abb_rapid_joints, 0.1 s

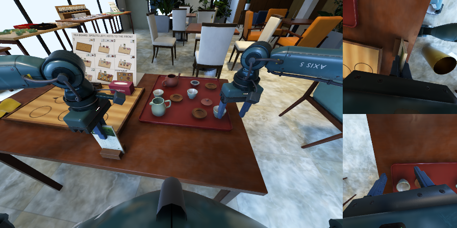R joints 108 48 -106 103 -79 86 -132, 459 -222 856, -1 0 -100, -7 100 0, 74. L joints 116 57 -109 126 -77 84 -32, 360 212 863, 0 0 -100, -99 13 0, 4. Torso joints 246. Base. Head 0 43. Camera 112 0 1179, 73 0 -68, 0 -100 0
T_ROB_R: MoveAbsJ [108.3,48.0,-106.0,102.6,-78.5,85.6,-131.6], vmax, fine, tool0;
T_ROB_R: g_MoveTo 74.3;
T_ROB_L: MoveAbsJ [115.9,56.5,-109.1,125.7,-77.1,84.3,-31.6], vmax, fine, tool0;
T_ROB_L: g_MoveTo 4.4;
Set_torso [245.6];
Set_base [0.0,0.0,0.0];
Set_head [0.1,42.9];

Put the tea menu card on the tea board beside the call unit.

T_ROB_L: g_MoveTo 0.5;
Set_base [0.1,0.1,0.0];
Set_head [-0.1,42.8];
